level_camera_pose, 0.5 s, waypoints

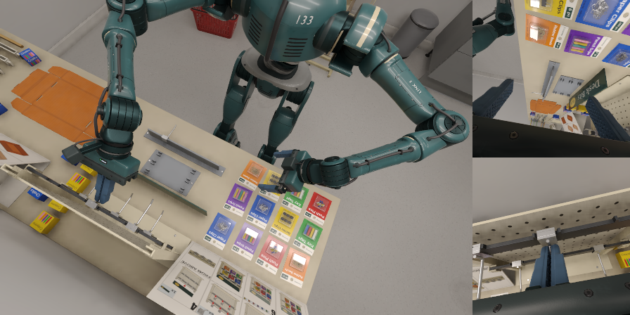R -257 573 141, -33 72 -62, -89 -2 46, 3. L 169 689 262, -57 77 29, -46 0 -89, 110. Base. Camera 878, 8 91 40, 100 -9 0
R436643285467572438411498546003 L542672316443577529454500411110 B500500500

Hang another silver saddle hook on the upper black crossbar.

R436643285467572438411498545017
